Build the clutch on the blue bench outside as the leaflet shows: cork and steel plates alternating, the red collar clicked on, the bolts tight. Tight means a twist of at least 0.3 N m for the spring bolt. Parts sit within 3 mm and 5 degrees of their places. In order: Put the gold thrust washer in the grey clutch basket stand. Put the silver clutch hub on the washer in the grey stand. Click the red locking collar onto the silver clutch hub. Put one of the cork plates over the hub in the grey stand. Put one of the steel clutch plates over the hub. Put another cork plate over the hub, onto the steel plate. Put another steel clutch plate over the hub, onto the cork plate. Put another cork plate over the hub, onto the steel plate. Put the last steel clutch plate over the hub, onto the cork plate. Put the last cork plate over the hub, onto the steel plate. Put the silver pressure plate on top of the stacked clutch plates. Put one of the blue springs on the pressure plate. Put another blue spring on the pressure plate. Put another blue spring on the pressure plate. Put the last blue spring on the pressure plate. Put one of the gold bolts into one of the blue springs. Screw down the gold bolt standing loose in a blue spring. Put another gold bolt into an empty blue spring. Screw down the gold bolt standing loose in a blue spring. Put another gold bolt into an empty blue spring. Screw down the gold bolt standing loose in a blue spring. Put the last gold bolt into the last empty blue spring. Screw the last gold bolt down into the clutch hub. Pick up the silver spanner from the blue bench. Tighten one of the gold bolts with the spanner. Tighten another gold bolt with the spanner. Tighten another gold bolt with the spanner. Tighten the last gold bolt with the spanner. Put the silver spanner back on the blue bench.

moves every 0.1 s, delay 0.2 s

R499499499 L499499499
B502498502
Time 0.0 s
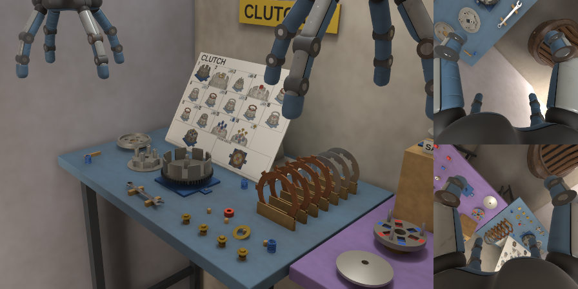C522 R541536376500600500429500570195t500390679i609500679m500609679r391500679e561477274 L428548473500600500571500430196t500610679i610500679m500390679r390500679e334517454

B509495506
B517489512
B525484517
R504502500 B532480522
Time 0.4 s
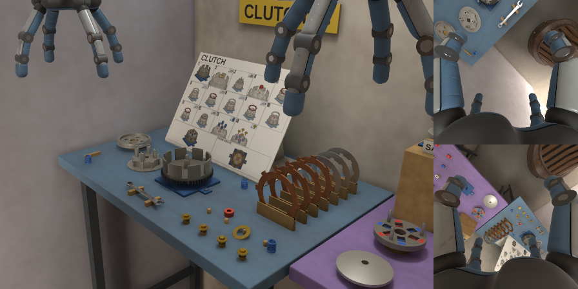C522 R544535381501600500427500569195t500390679i609500679m500609679r391500679e566477278 L429548475500600500573500431196t500610679i610500679m500390679r390500679e335517454

B538477526
B542475529
L499499498 B544474530
B543474530
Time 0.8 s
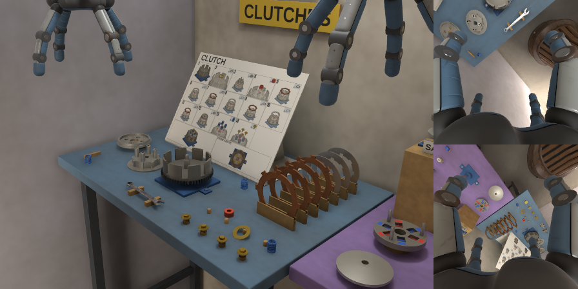C522 R557536396500600500423500563195t500390679i609500679m500609679r391500679e585477296 L435548482500600500577500437196t500610679i610500679m500390679r390500679e342517454

B541475529
B537477526
B532480522
B525484518
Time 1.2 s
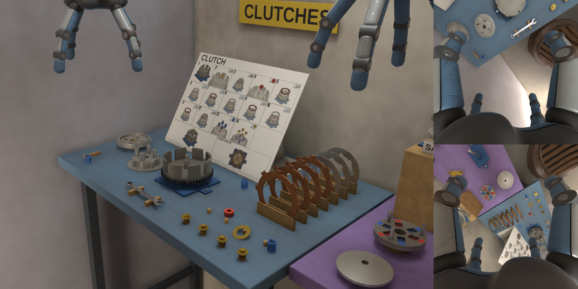C522 R569536415500600500417500556195t500390679i609500679m500609679r391500679e606477318 L440548490500600500583500444196t500610679i610500679m500390679r390500679e350517454

B518489513
B510494507
hold
hold
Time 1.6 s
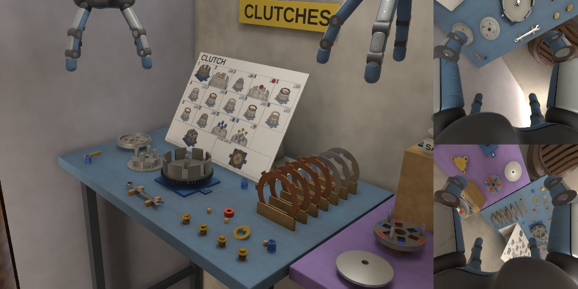C522 R574536425500600500415500553195t500390679i609500679m500609679r391500679e615477329 L442548494500600500585500447196t500610679i610500679m500390679r390500679e353517455

hold
hold
hold
hold
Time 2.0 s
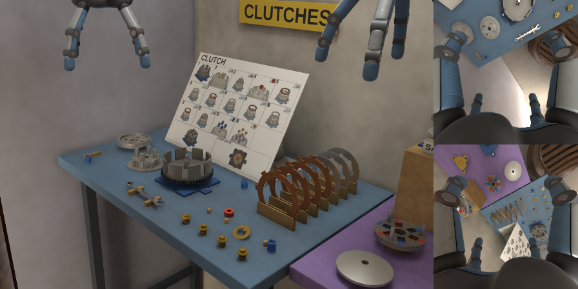C522 R573535424500600500415500553195t500390679i609500679m500609679r391500679e615477329 L441548494500600500585500447196t500610679i610500679m500390679r390500679e353517455

hold
hold
hold
R499499498
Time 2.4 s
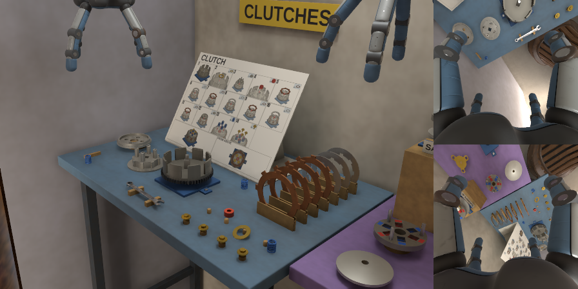C522 R574536425500600500415500553195t500390679i609500679m500609679r391500679e615477329 L442548494500600500585500447196t500610679i610500679m500390679r390500679e354517455

R498502498t500505500i495500500m500495500r505500500 L498503499t500494500i494500500m500506500r506500500e498496502
R494506497500499499500t500511500i489500500m500489500r511500500 L496508500t500489500i489500500m500511500r511500500e491489502
R487512495501498498500t500511500i489500500m500489500r511500500 L491518501t500489500i488500500m500512500r512500500e481482499
R479520492502497497500t500509500i489500500m500489500r511500500 L484530502t500491500i489500500m500511500r511500500e473476496
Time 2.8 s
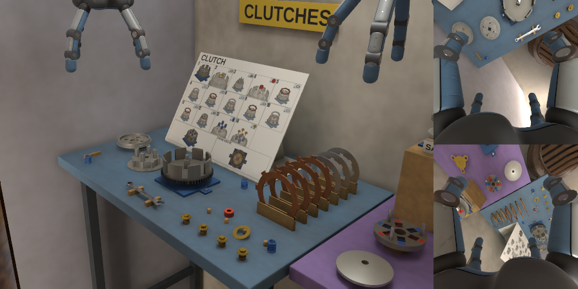C522 R572537424501600500415500552188t500396679i604500679m500604679r396500679e615477329 L441550494500600500585500447187t500603679i603500679m500397679r397500679e351515455

R471528488502496496500t500506500i489500500m500489500r511500500 L478542503t500494500i489500500m500511500r511500500e468470495
R464535486502496496500t500505500i489500500m500489500r511500500 L473550504t500495500i489500500m500511500r511500500e472482489
R461538485503495495500t500506500i489500500m500489500r511500500 L471554505t500494500i489500500m500511500r511500500e481504481
R460540485503495495500t500507500i489500500m500489500r511500500 L472556505t500493500i489500500m500511500r511500500e487518477
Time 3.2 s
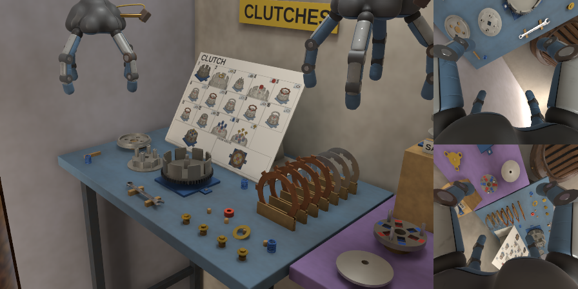C522 R561549420506600503412504548163t500407679i589500679m500589679r411500679e613484331 L433567496499600500585500447163t500593679i589500679m500411679r411500679e339505452

R461540486503495495500t500508500i489500500m500489500r511500500 L475552504t500492500i489500500m500511500r511500500e492519479
R462542489502495495500t500508500i489500500m500489500r511500500 L478546503t500492500i488500500m500511500r511500500e494516482
R463543494502494495500t500509500i489500500m500489500r511500500 L483535502501500500500t500491500i488500500m500512500r512500500e497512487
R464545501503494495500t500509500i489500500m500489500r511500500 L488523501t500491500i488500500m500512500r512500500e499508492
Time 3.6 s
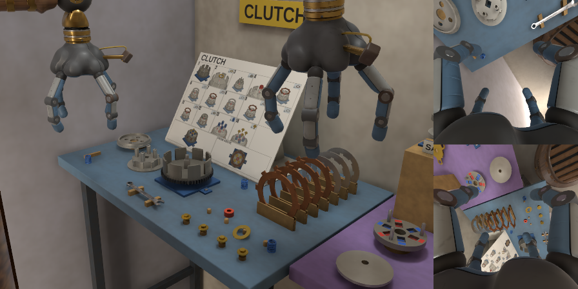C522 R544567416514599508409510541140t500416679i576500679m500576679r424500679e609494338 L421590499500600499585499447140t500584679i576500679m500424679r424500679e334512443

R466545508503495495500t500509500i488500500m500488500r512500500 L494511500t500491500i488500500m500512500r512500500e500504497
R469545513502495495500t500509500i488500500m500488500r512500500 L498503499t500491500i488500500m500512500r512500500
R472545517502495494500t500510500i488500500m500488500r512500500 Lt500490500i488500500m500512500r512500500
R473545519503495494500t500511500i487500500m500487500r513500500 Lt500488500i488500500m500512500r512500500
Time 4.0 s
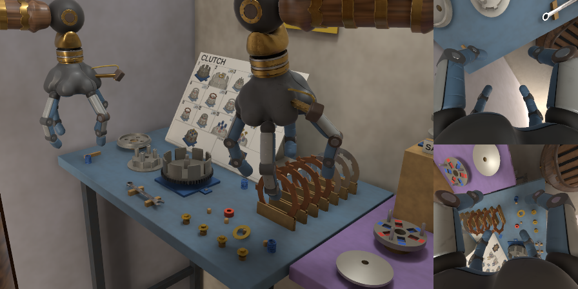C522 R529587419521597512407516534115t500428679i562500679m500562679r438500679e599505352 L418597499500600500585500447114t500572679i561500679m500439679r439500679e333515440

R474541518503495495500t500512500i487500500m500487500r513500500 Lt500488500i494500500m500506500r506500500
R478535515502496496500t500512500i487500500m500487500r513500500 Lt500488500i495500500m500505500r505500500
R484526511502497497500t500513500i487500500m500487500r513500500 Lt500488500m500503500r503500500
R490517507t500513499i487500499m500487499r513500499 Lt500492498i485500496m500515496r515500496
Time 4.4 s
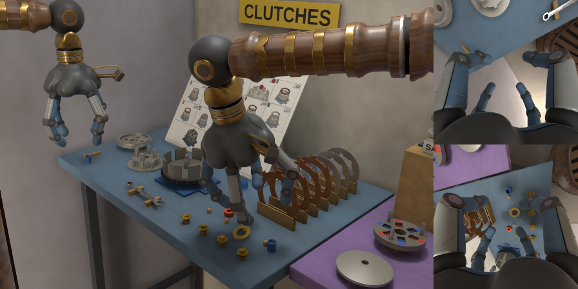C522 R518606428528595516407523528085t500442679i547500679m500547679r453500679e586515365 L418597500500600500585500447089t500557679i551500679m500449679r449500679e333515440

R495508503501498500500t500513499i487500499m500487499r513500499 Lt500498500i499500500m500501500r501500500
R499502500501499500500t500513500i494500500m500494500r506500500 Lt500498500
Rt500511500i495500500m500495500r505500500
Rt500511500i497500500m500497500r503500500
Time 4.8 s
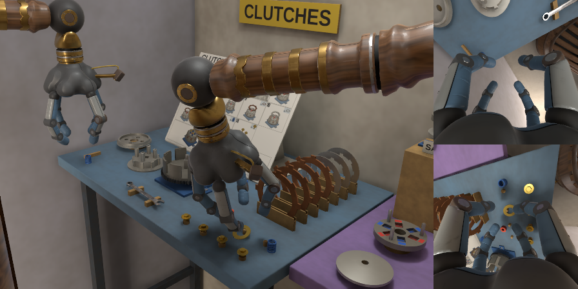C522 R515611430530594518407525526054t500459679i533500679m500533679r467500679e582518368 L418597499500600500585500447077t500550679i546500678m500454678r454500678e333515440

Rt500507497i486500495m500486495r514500495
Rt500501500i499500500m500499500r502500500
Rt500502500i497500499m500497499r503500499
R501499499t500512496i486500493m500486493r514500493 L501498498
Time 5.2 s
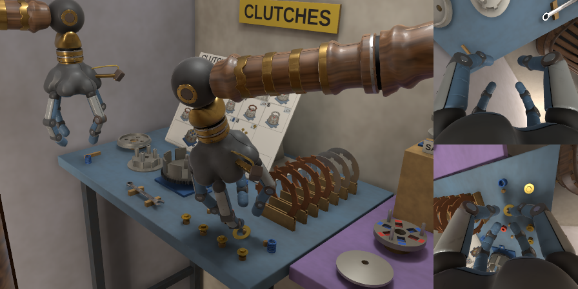C522 R515611430529594518407524526036t500469677i525500677m500525677r476500677e582518368 L418597499500600500585500447078t500548679i548500679m500451679r451500679e333515440

Rt500500501i503500501m500503501r496500501
Rt500498502r493500503
L500499498
hold
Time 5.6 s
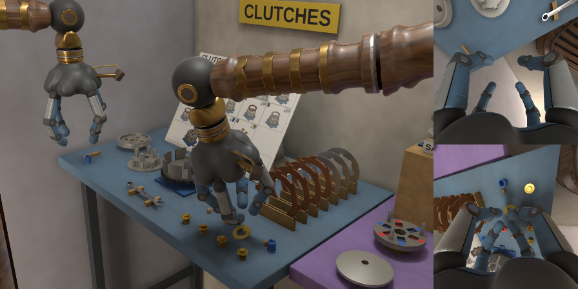C522 R515611430529594518407524526034t500471678i525500677m500525677r475500677e582517368 L418597499500600500585500447078t500548679i548500679m500451679r451500679e333515440

hold
R500504499
R500510499
R500515498500501500500
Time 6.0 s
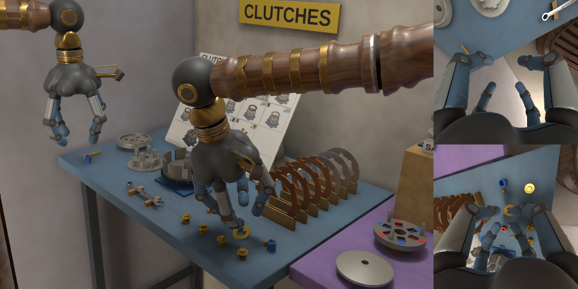C522 R515612430529594518407524526039t500470679i529500678m500529678r471500679e582518368 L418597499500600500585500447078t500548679i548500679m500451679r451500679e333515440

R501518498
R501517498
R500513499
R500506499e498499503
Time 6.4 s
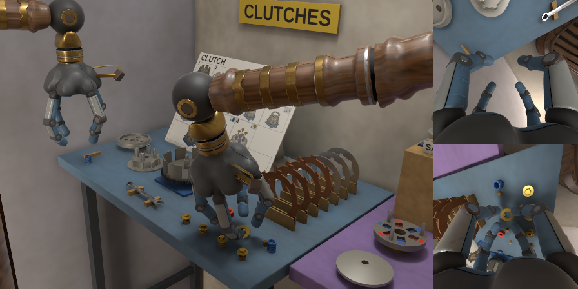C522 R515619430530594517407524527039t500470679i529500678m500529678r471500679e580521367 L418597499500600500585500447078t500548679i548500679m500451679r451500679e333515440

Re499497503
hold
Ri501500501m500501501
Rt500504500i499500501m500499501r503500500
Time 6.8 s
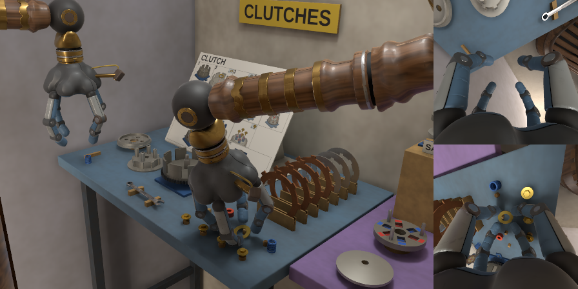C522 R515620430530594517407524527039t500470679i529500678m500529678r471500679e579521367 L418597499500600500585500447078t500548679i548500679m500451679r451500679e333514440

R501501499t500506500i496500501m500496501r505500500
Rt500506500r505500500
Rt500506500i495500500m501495500r505500500
Rt500506500i495500500m501495500r505500500
R500501499t500506500i495500500m501495500r506500500
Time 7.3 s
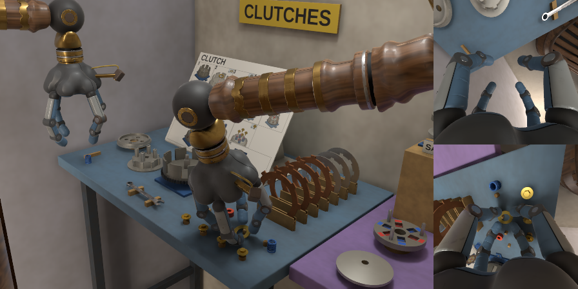C522 R515620430529594517407524527029t500476679i525500679m499525679r475500679e579521367 L418597499500600500585500447078t500548679i548500679m500451679r451500679e333514440

Rt500501499i495500500m500498500r506500499
Rt500500499i495500500m500501500r501500499
Ri495500500
R501501498i494501500
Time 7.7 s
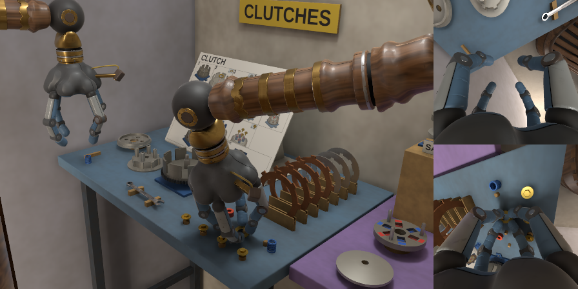C522 R515620431530594518407524527020t500481679i519500679m500521679r478500680e579521367 L418597499500600500585500447078t500548679i548500679m500451679r451500679e333514440

Ri498501499m500498500r503500499
Rt500505498i492500495m500492497r510500496
Rt500509495i486500491m500485493r517500492
Rt500511494i481501489m500482490r520500489
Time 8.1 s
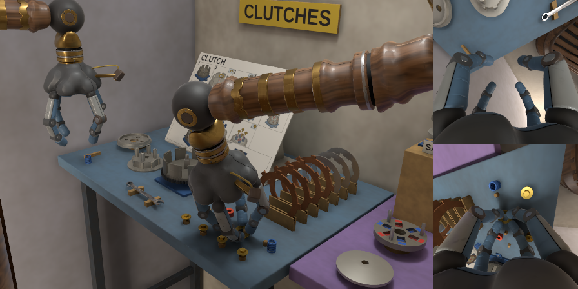C522 R515620430530594518407524527021t500481679i517500680m500521679r477500679e579521367 L418597499500600500585500447078t500548679i548500679m500451679r451500679e333514440

Rm499483490
R501497498
R501491498t500501499i482503489
R500483500
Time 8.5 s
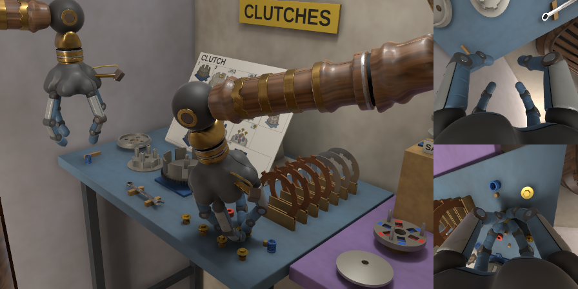C522 R515621430530594518407524527007t500491673i517497679m501519678r478499679e579521367 L418597499500600500585500447078t500548679i548500679m500451679r451500679e333514440

R498477502m500496498
R494477512499501502500
R488481524498503504500
R482483536497504505500m500498498r519499490
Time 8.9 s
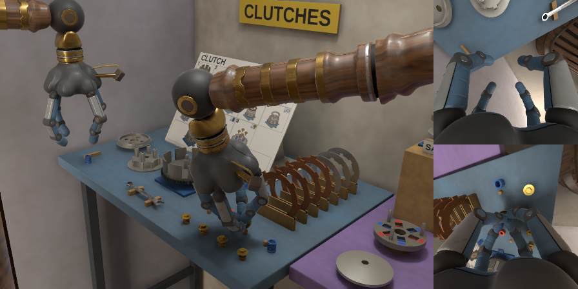C522 R515613431529594518407524527000t500491673i517499679m500508672r478501679e580518369 L418597499500600500585500447078t500548679i548500679m500451679r451500679e333514440

R478483544497505507500t500495503i491501495m500506503r510499495e477496528
R477482547497506507500t500492505i495501497m500509505r506499497e475494530
R477481548498506507500t500494504e473493530
R477481548498506508500t500501499i488501493m500498499r513499493e471492529
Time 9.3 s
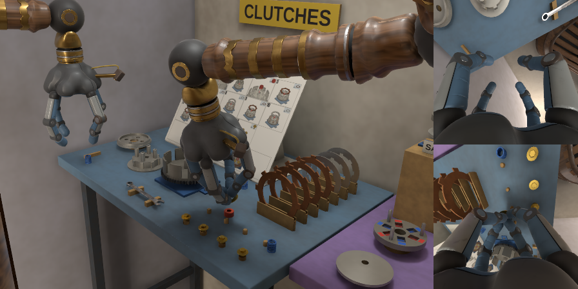C522 R505605451521597510407516534006t500487676i517499679m500512674r478501679e571516381 L418597499500600500585500447078t500548679i548500679m500451679r451500679e333514440

R477481548498506508500t500508495i481501489m500489493r519499489e469490529
R476483548498505508500r519499490e466489529
R476486548498505508500t500504498e462488530
R479494543498506507500m500498499
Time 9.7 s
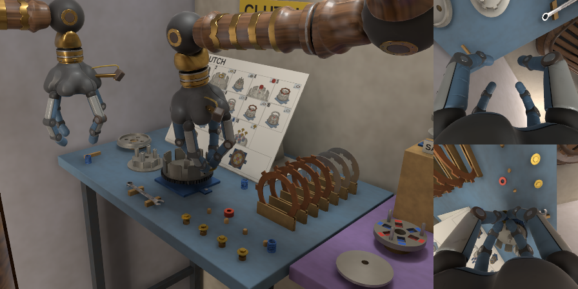C522 R496598470512599505409509541000t500490674i517499679m500508672r478501679e557512394 L418597499500600500585500447078t500548679i548500679m500451679r451500679e333514440

R483503537499506506500m500498499
R489509524500504505500
R495510512501502503500
R500507504501501501500t500498502i487501493m500502502r514499493
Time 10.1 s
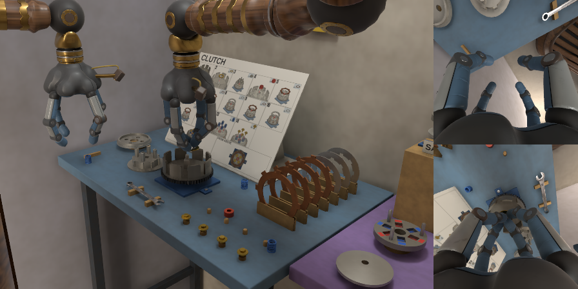C522 R487597488502600499412502548000t500490673i517499679m500507671r478501679e542509403 L418597499500600500585500447078t500548679i548500679m500451679r451500679e333514440

Rt500493504i495501497m500510505r506499497
Ri494501497m500509505
Rt500500499i487501493m500501500r513499493
Rt500507495i481501489m500490494r519499489
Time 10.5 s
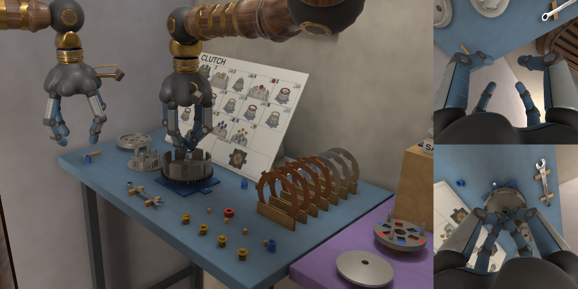C522 R486600491500600499413500549006t500486676i518499679m500512674r478501679e541510403 L418597499500600500585500447078t500548679i548500679m500451679r451500679e333514440

hold
Rt500504498m500493496
Rm500497499
hold
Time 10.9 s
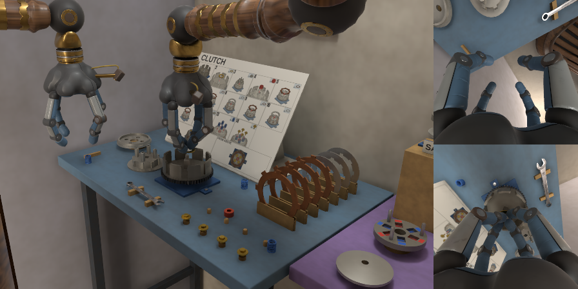C522 R486600491500600500413500549000t500490673i518499679m500507671r478501679e541510403 L418597499500600500585500447078t500548679i548500679m500451679r451500679e333514440

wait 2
Rt500500501i484501491m500500499r516499491
Rt500494503i493501496m500508504r507499496
R500502499t500493503i495501497m500510505r506499497
R499507500t500497502i491501495m500505503r510499496
R499512499t500505498i484501491m500494497r516499492
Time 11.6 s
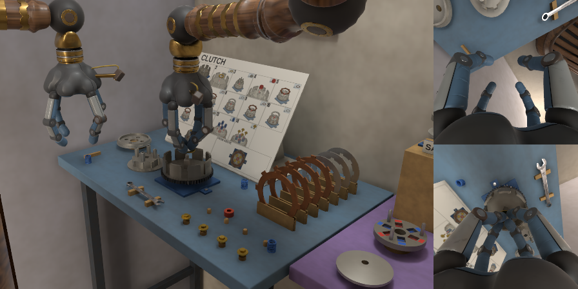C522 R486600491500600500413500549008t500485676i518499679m500513675r478501679e541510403 L418597499500600500585500447078t500548679i548500679m500451679r451500679e333514440

R500515499500500500500t500508496i481501489m500489494r519499490
R500515499
R500514498m500496497
R501516497
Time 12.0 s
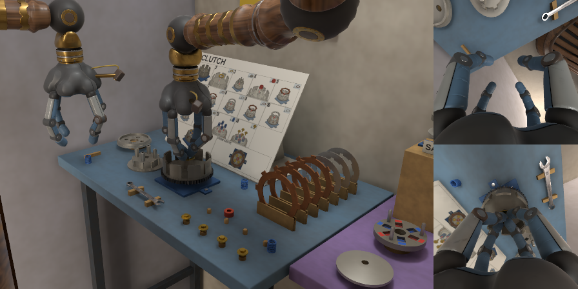C522 R486606491500600499413500549000t500490674i518499679m500507671r478501679e537512403 L418597499500600500585500447078t500548679i548500679m500451679r451500679e333514440

R502520497m500497499
R501520498
hold
R500510499
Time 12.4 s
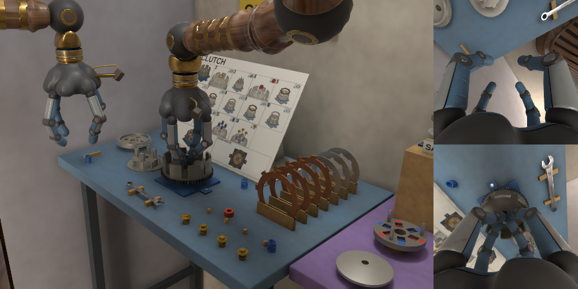C522 R486609491500600500413500549003t500489673i518500679m504512674r478502679e536513403 L418597499500600500585500447078t500548679i548500679m500451679r451500679e333515440

hold
hold
R500503499e497497503
R500494499
R500485500r519498489
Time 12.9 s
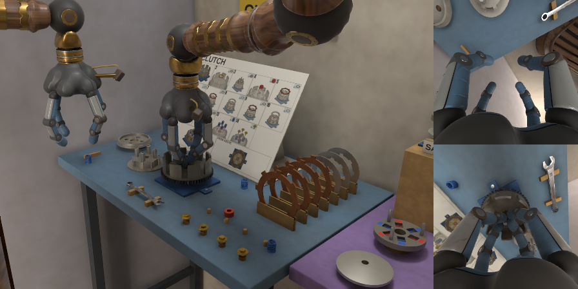C522 R486609491500600500413500549003t500489673i517500679m503512674r478502680e536513403 L418597499500600500585500447078t500548679i548500679m500451679r451500679e333515440

R500478499
R501477499
R500483497
R500490498
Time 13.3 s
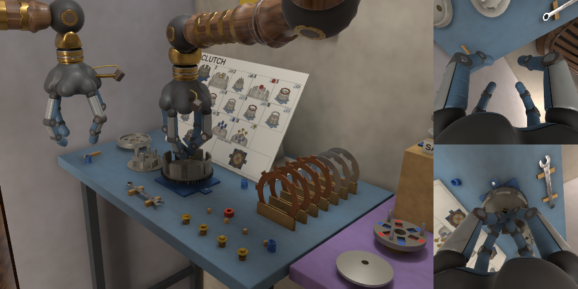C522 R486602491500600500413500549000t500490674i518499679m501507672r478501679e539510403 L418597499500600500585500447078t500548679i548500679m500451679r451500679e333514440

hold
R501499499
hold
hold
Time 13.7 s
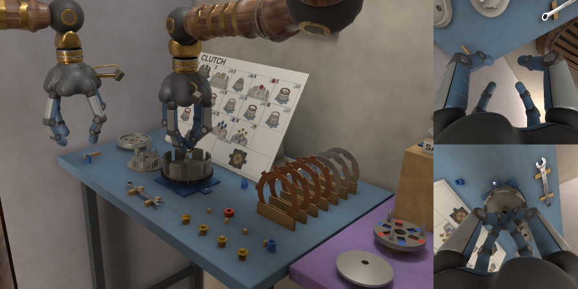C522 R486600491500600500413500549000t500490674i518499679m501507672r478501679e540510404 L418597499500600500585500447078t500548679i548500679m500451679r451500679e333514440

Rt500501499i482501490m499498499r518499490
Rt500495503i491501496m499507504r509499496
R501499497t500493504i495501497m499510505r506499497
Ri494501497
Rt500502499i487501493m500498499r513499493
Rt500508495i481501489m500489493r519499489
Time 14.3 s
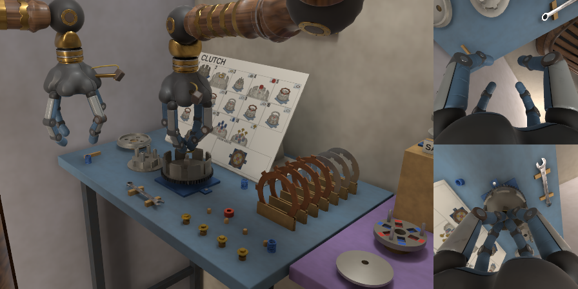C522 R486600491500600500413500549009t500485677i518499679m500514675r478501679e540510403 L418597499500600500585500447078t500548679i548500679m500451679r451500679e333514440

hold
Rm500493496
Rt500501499m500497499
hold
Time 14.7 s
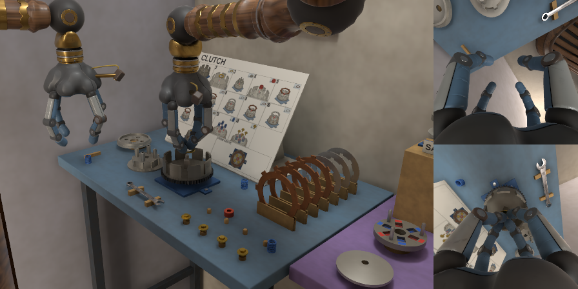C522 R486600491500600500413500549000t500490673i518499679m500507671r478501679e540510403 L418597499500600500585500447078t500548679i548500679m500451679r451500679e333514440

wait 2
Rt500501500i483501491m500499500r517499491
Rt500495503i492501496m500508504r508499496
Rt500493504i495501497m500510505r505499497
R500503499t500496502i493501496m500507503r507499496
R500507499t500503498i486501492m500497498r514499492
R500512499500500499500t500508496i481501489m500489494r519499490
